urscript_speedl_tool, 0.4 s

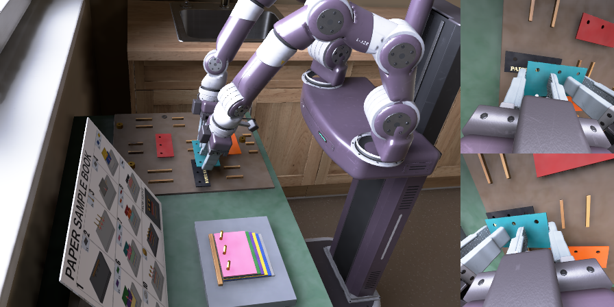R -18 683 999, -9 96 -27, -18 25 95, 38. L -6 683 913, -25 94 22, -18 -27 95, 38. Base. Camera 1555, 5 59 81, 100 -8 0

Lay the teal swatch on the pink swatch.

speedl(in_tool([-0.051, -0.225, 0.039, 0.00, 0.00, 0.00]), a=5) # right
rq_move(155) # right
speedl(in_tool([-0.028, -0.216, -0.079, 0.02, 0.00, 0.01]), a=5) # left
rq_move(155) # left
set_base([0.000, 0.000, 0.000])
